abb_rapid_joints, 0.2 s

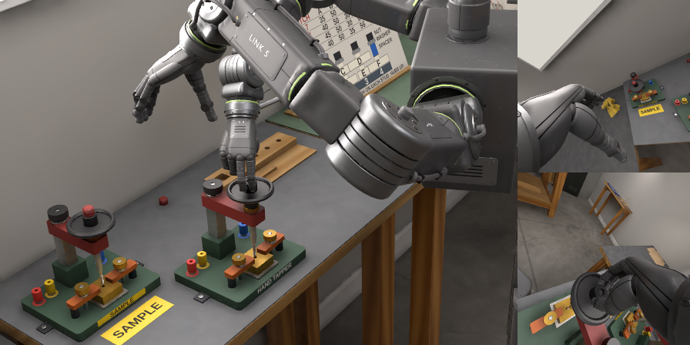R joints 106 21 -113 104 122 -37 -33, 423 63 212, 0 0 -100, -14 99 0, 19, tips 14 23 104, 19 55 105, 5 54 105, -9 36 47, -18 35 43. L joints 165 68 -130 113 101 -81 40, 441 311 472, 0 0 -100, -100 0 0, 81, tips 13 10 103, 18 -89 104, 3 -90 105, -11 -90 102, -24 -88 86. Torso joints 799. Base. Camera 3 1350 1010, 26 -83 -50, -96 -26 -7
T_ROB_R: MoveAbsJ [106.3,21.2,-112.9,103.6,121.9,-36.9,-33.2], vmax, fine, tool0;
T_ROB_R: g_MoveTo 18.9;
T_ROB_R: Set_thumb [13.8,22.9,104.4];
T_ROB_R: Set_index [19.5,54.7,105.2];
T_ROB_R: Set_middle [4.9,54.0,105.4];
T_ROB_R: Set_ring [-8.7,36.0,46.7];
T_ROB_R: Set_little [-18.3,34.8,42.7];
T_ROB_L: MoveAbsJ [164.8,67.5,-129.8,113.1,100.9,-80.8,40.0], vmax, fine, tool0;
T_ROB_L: g_MoveTo 80.6;
T_ROB_L: Set_thumb [12.6,10.4,103.3];
T_ROB_L: Set_index [17.7,-89.0,104.3];
T_ROB_L: Set_middle [3.3,-89.5,105.2];
T_ROB_L: Set_ring [-10.5,-90.1,102.1];
T_ROB_L: Set_little [-23.7,-87.9,85.7];
Set_torso [798.9];
Set_base [0.0,0.0,0.0];

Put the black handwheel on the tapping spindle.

T_ROB_R: MoveAbsJ [105.5,21.1,-113.4,103.5,121.1,-36.3,-33.3], vmax, fine, tool0;
T_ROB_R: g_MoveTo 3.9;
T_ROB_R: Set_thumb [14.8,39.3,99.3];
T_ROB_R: Set_index [17.8,45.2,102.2];
T_ROB_R: Set_middle [4.9,46.0,102.4];
T_ROB_R: Set_ring [-8.8,36.2,46.3];
T_ROB_R: Set_little [-17.8,34.4,43.1];
Set_base [-0.1,-0.1,0.0];
